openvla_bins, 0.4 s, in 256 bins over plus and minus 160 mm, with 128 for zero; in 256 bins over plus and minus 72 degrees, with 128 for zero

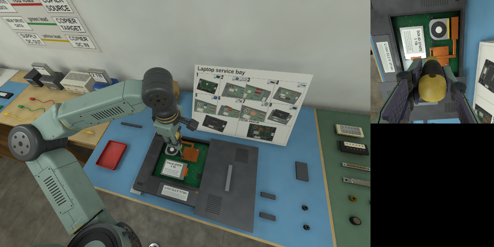R -31 54 574, 12 53 84, 35 -81 47, 31. Base. Camera 1562, -12 -54 -83

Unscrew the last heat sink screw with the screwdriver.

128 129 127 118 82 57 0 128 128 128
